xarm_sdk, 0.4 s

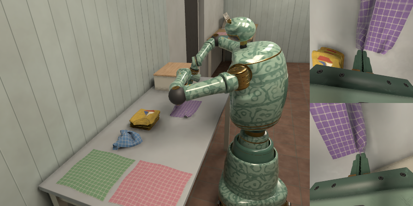R 481 -132 890, 29 10 -95, 96 0 29, 2. L 479 111 892, 30 -10 -95, -95 2 -30, 2. Base. Camera -48 1390 1558, 43 -79 -43, -90 -44 -9
right.set_servo_cartesian([481.4, -132.0, 890.2, 163.1, -5.2, 91.8])
right.set_gripper_position(15)
left.set_servo_cartesian([479.3, 110.6, 891.9, -162.6, -4.9, -92.6])
left.set_gripper_position(12)
base.move(0.0, 0.0, 0.0)

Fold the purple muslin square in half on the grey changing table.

right.set_servo_cartesian([442.1, -133.4, 862.6, 156.9, -5.1, 92.3])
right.set_gripper_position(30)
left.set_servo_cartesian([440.7, 110.7, 864.7, -156.6, -4.4, -93.1])
left.set_gripper_position(0)
base.move(0.0, 0.1, 0.0)
